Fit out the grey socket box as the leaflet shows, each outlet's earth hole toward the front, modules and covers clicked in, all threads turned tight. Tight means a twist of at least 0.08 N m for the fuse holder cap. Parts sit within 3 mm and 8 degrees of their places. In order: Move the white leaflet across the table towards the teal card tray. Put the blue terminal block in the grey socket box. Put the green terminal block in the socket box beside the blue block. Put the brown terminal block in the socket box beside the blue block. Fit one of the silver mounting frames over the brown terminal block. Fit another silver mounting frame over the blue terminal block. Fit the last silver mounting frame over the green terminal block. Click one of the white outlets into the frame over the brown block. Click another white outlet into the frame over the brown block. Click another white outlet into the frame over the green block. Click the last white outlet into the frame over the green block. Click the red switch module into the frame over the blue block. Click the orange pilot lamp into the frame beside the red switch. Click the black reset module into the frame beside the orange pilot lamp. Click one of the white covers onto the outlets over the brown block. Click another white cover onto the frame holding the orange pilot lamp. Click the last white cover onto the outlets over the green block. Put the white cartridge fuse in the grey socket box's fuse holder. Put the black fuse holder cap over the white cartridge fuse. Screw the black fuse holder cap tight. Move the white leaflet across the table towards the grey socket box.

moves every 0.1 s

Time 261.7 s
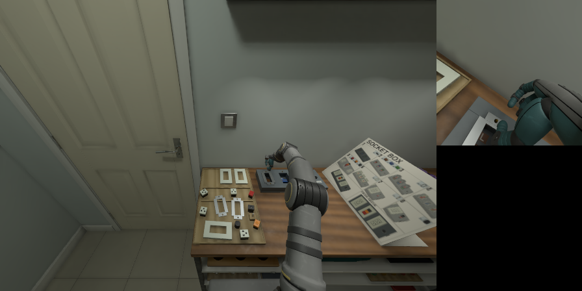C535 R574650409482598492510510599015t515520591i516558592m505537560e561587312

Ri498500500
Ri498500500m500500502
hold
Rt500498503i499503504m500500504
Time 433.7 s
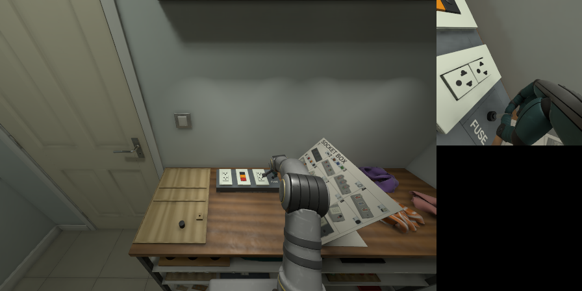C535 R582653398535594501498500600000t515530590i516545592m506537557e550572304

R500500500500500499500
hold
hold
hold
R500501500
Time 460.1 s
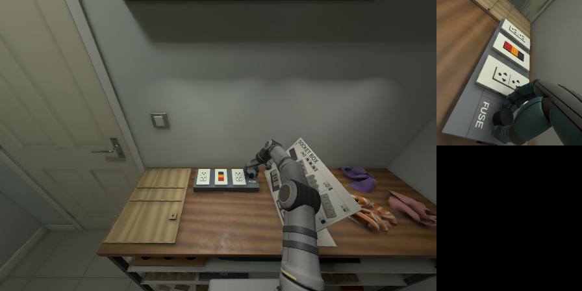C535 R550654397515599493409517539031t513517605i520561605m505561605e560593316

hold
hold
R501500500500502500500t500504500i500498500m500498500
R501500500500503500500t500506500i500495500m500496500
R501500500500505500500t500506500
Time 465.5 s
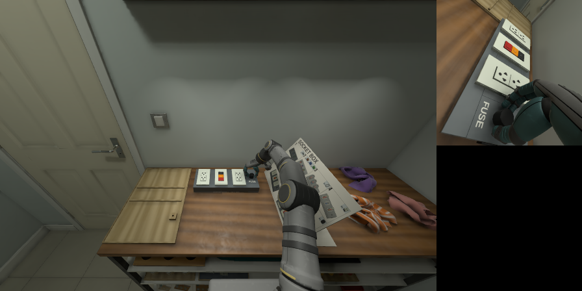C535 R550654397515599493409516539030t513518604i520560605m506560605e560593316

R500500500500505500500i500495500
R500499500500507500500t500504500i500494500m500496500
R501499500500515500500t500504500i500494500m500496500
R501500501500526500500t500499500i499494500m499500500
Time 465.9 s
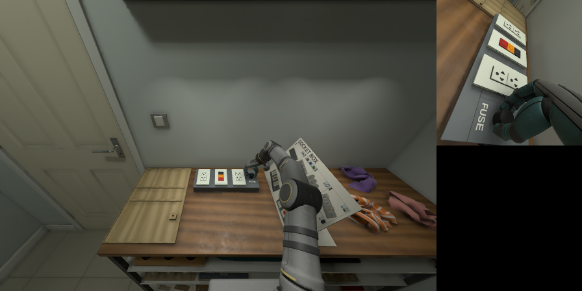C535 R550654397514599492415517549020t512522604i521553606m506556605e560591315

R501500501500542500500t501505499i499498499m499498499
R502500501500556500500t501511497i498496498m499496498
R503500501500565499500t502515496i499494497m500494498
R503499501500569500500t502514496i499493497
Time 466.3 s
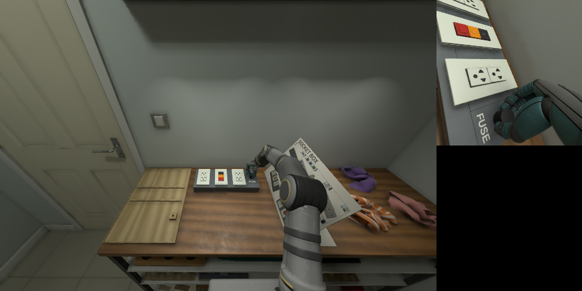C535 R550655398507598484461517590018t513524604i520553605m505556604e555580309

R503499501500570500500i499492497m500494498
R503499500500570500500t501513496i498492498
R503499499500570499500
R503499499500570499500
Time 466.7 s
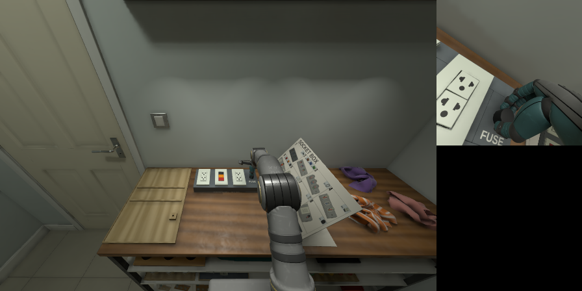C535 R550655398492598484539518590018t514524604i520554605m505556605e539576307

R503499499500570499500
R503499498500570499500
R503499498500570499500
R502499497500568499500
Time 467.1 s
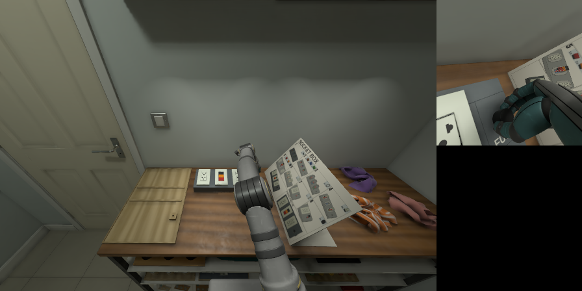C535 R551654398483598495593517533018t514524604i520553605m505555604e526585312

R502499497500559499500
R502499497500546500500
R501499498500528500500
R501499498
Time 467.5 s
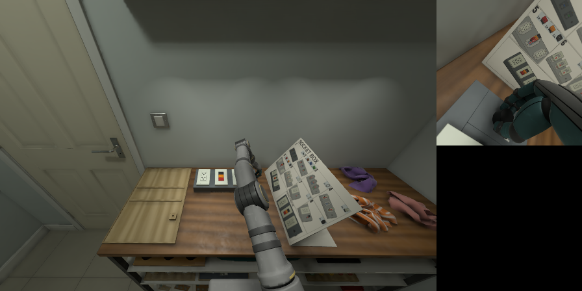C535 R550654398484599504597516484018t514524604i520553605m505555604e528598319

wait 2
Rt499514496
Rt499510497i499494498m500496499
R501499498499498501500t500504499i500498499m500499499
R501498499499497501500t500499500i500501500m500501500
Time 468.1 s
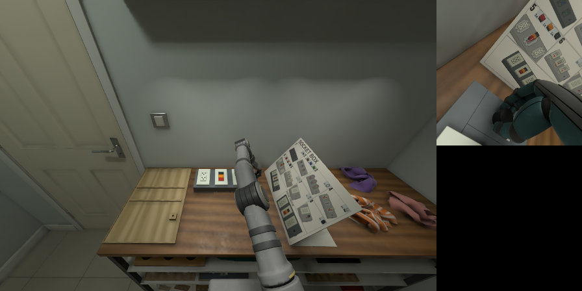C535 R550655398484599504597516482018t514523604i521553605m505555604e528599319

R501498499500495501500t500499500i500501500m500502500
R501499499500493501500t500499500i499502500m500502500
R500499499500484501500t500498500i500502500m500503500
R500500500500473501500t499497500i500504500m500503500
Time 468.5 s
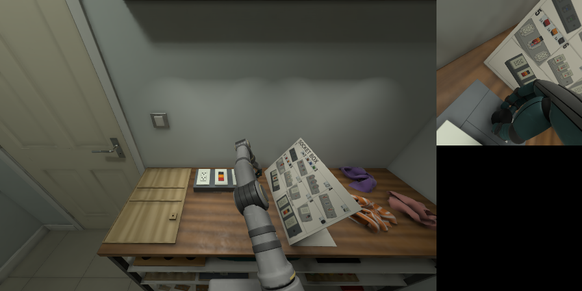C535 R551654398484599502598516490023t515520604i520556605m505557604e527597318

R500499501500457501500
R500499502500444500500i500504500
R500499501500435500500m500501501
R499500501500431500500t499500500m500501501
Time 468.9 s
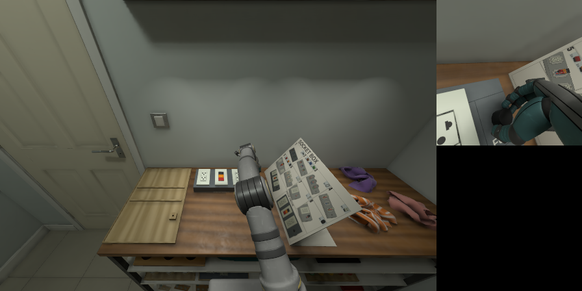C535 R551654398486598490582517554029t514518604i521560605m505560605e526584312

R499500500500430500500t499500500
R499499501501430500500m500501500
R499499501501430500500
R499498501501431501500
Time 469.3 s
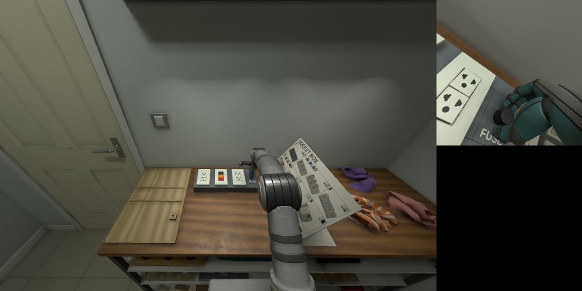C535 R550655398496598483526518595030t513518604i520561605m505561605e539576307

R499498500500430501500
R499498500500430502500
R499498500500430502500
R500498499500432502500
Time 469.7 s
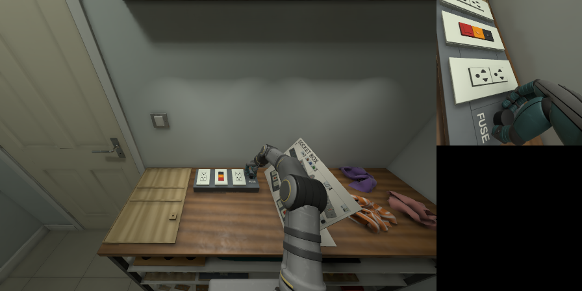C535 R549654398512598486441518578030t513518604i520561605m505561605e555580310

R501499499500442502500
R502499498500455502500
R502500499500473501500
R501500499500487501500
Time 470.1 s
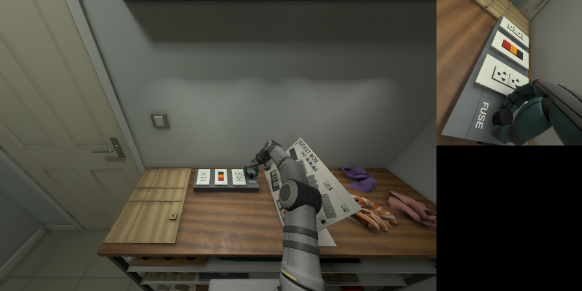C535 R550654397516599494410517540030t513518604i521561605m505561605e560592315

hold
hold
hold
R500500500500502500500t500505500i499495500m500495500
R500500500500503500500
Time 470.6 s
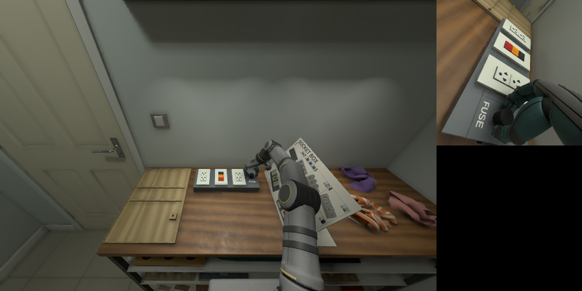C535 R550654397515599494409517539028t513519604i520560605m505560605e560593316

R500500500500505500500i500495500m500495500
R501499500500507500500t500501500i500495500m500495500
R501499500500515500500t500499500i500495500m500495500
R501500501500526500500i500494500m501500500
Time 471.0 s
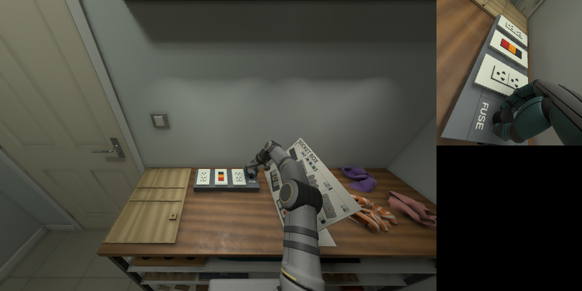C535 R550654397515599492413517546021t513521605i520554606m505555606e560591315

R501500501500542500500t500506499i500498499m500498499
R502500501500556500500t501512497i499495498m500495497
R503500501500566500500t501515496i499495497m499493497
R503499501500569500500t501514496i498493498m500492497
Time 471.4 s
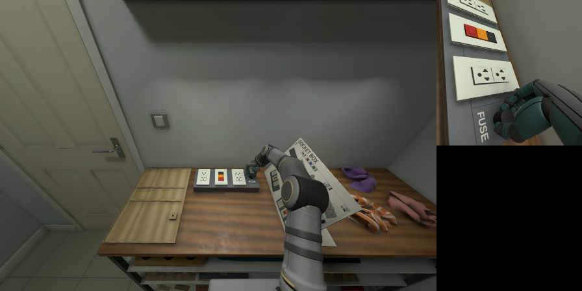C535 R550655398508599485452517586017t513524604i520552605m505555605e556580309

R503499500500570500500t501514496
R503499500500570500500
R504499499500570499500t501513496i499493497
R504499499500570499500i499492497
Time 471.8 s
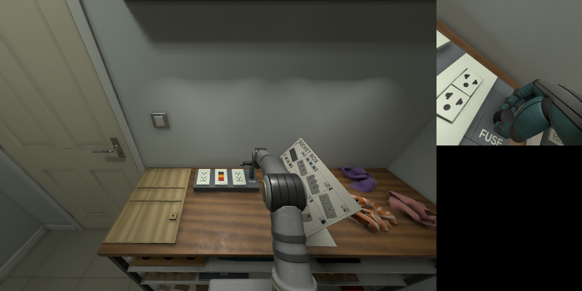C535 R550655398494598484530518594017t513524604i520553605m506555605e539576307

R504499498500570499500
R503499498500570499500
R503499498499570499500
R502499497499568499500
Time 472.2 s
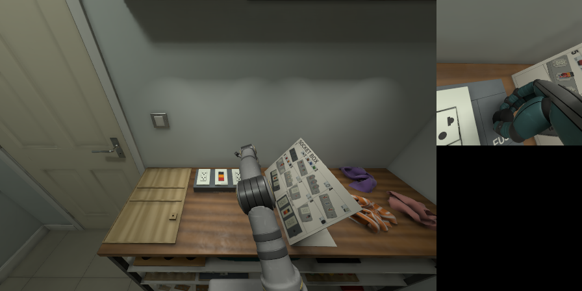C535 R551655398484598493589518542017t514524604i520552605m506554605e526585312

R502499497499559499500
R501499497500546499500
R501499497500528500500
Rt499514496i499494498
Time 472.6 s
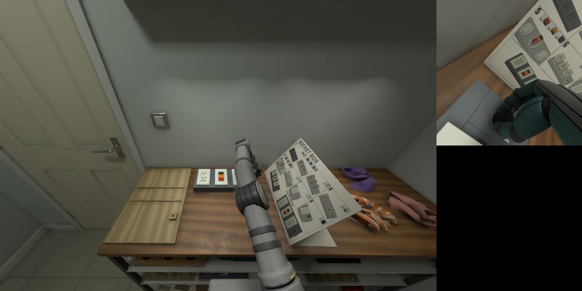C535 R551655398484599503598516485017t514523604i520552605m506554605e528598319

hold
hold
hold
R501498499500498501500t499507498i499497499m499496499
R501498499500496501500t500501500i499500500m500499500
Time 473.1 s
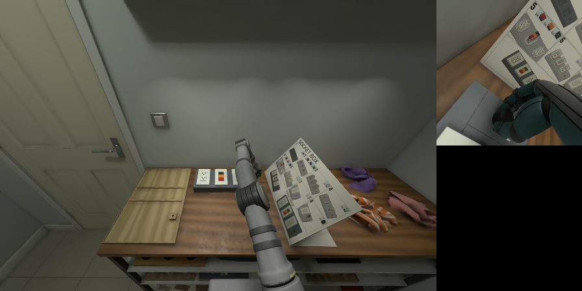C535 R551655397484599503597516482017t514523604i521552605m506554605e529600319

R501498499500495500500t500499500i500501500m500501500
R500498499500493500500t500499500i500502500m500502500
R500499500500484500500t499499500i500502500m500503500
R500499500500473501500t499498500i500503500m500503500
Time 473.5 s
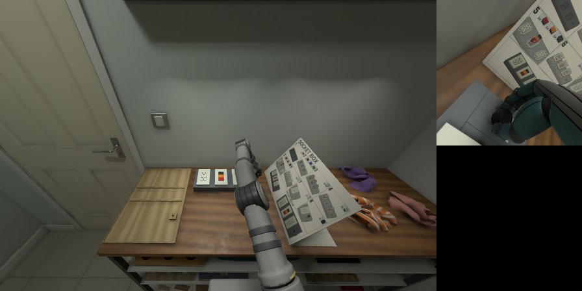C535 R551654398484599502598516490022t515521604i521554605m506556605e527597318

R500499501500457501500t499496500i500506500m500505500
R500499501500443501500t498496500
R499500501500434500500t499498500
R499500500500431500500t499500500
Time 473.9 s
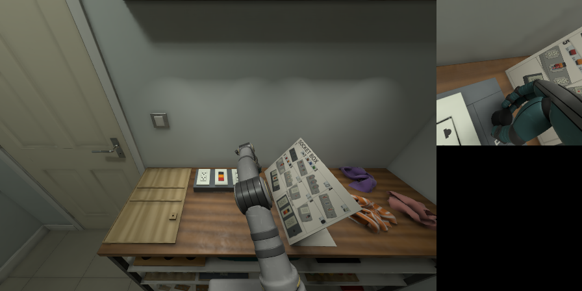C535 R551654398484598493591518537030t513517605i521560605m506560605e527584312

R498500500501431500500
R499499501501430500500
R498499501501430500500
R499498501501430500500
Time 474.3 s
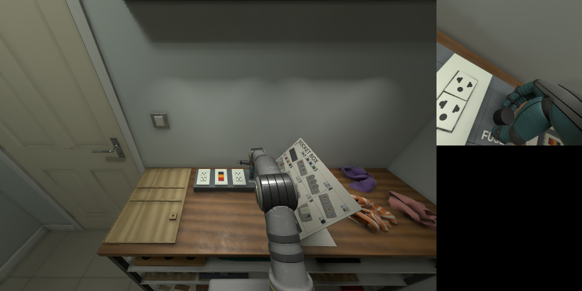C535 R550655398496598483526518595030t513517605i521560605m506561605e539576307

R499498500500430501500
R500498500500430502500e547520509
R500498500500430502500
R500498499500432502500
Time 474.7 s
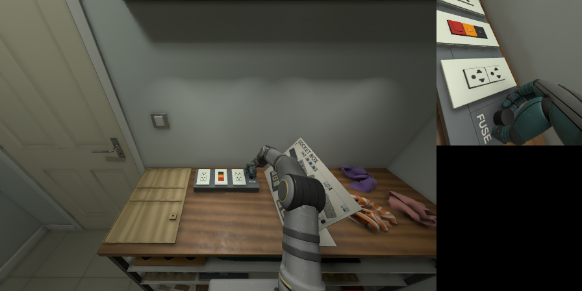C535 R550655398510598485449518584030t513517605i521560605m506561605e555580310

R500499499500442502500
R501500499500455502500
R501500499500473501500
hold
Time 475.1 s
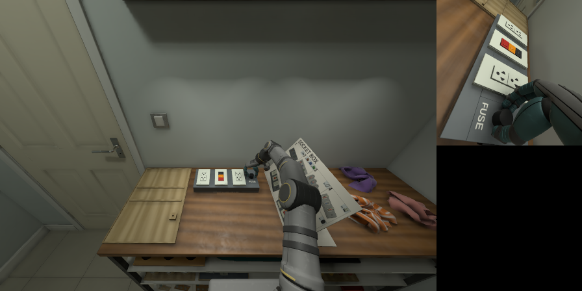C535 R550654398515599493412517545030t513517605i521560605m506561605e560592316

R501500499500496500500
hold
hold
R500499500499502500500t500503500i499498500m500497500
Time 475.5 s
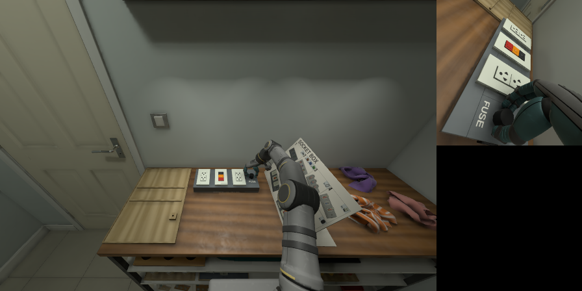C535 R550655397516599494409517538030t513518605i521560605m506561605e560593316

R500500500499503500500t500506500i499496500m500495500
R500500500500505500500m500495500
R500500500500507500500t500505500i500496500m500495500
R501499500500515500500t500502500i500496500m500499500
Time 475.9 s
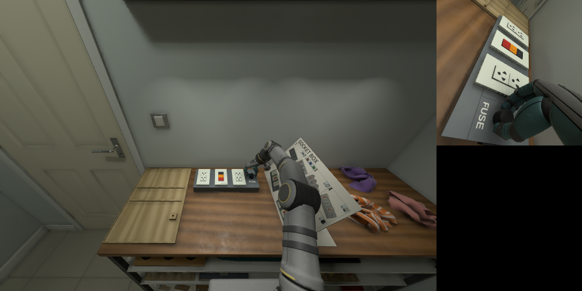C535 R550655397515599492412517544021t513522605i520556605m506556606e560592316

R501500501500526500500t500499500
R501500501500543500500
R501500501500556500500t501507498m499495498
R502499501500565500500t501513497i499496499m499493498
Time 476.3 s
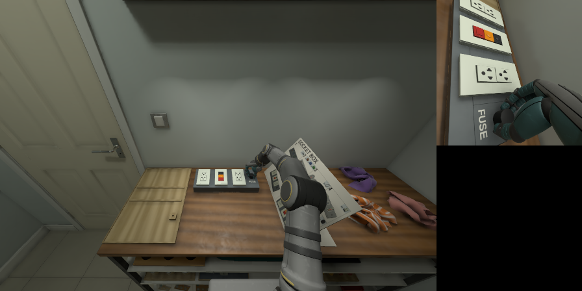C535 R550655398511598486437518575021t512522605i520555605m506556605e557583311

R502499501501569500500t501515496i499494498m500493497
R503499501501570500500t501514496i499494498m500492497
R503499500501570500500t501515496i499493498m500491497
R503499500500570500500
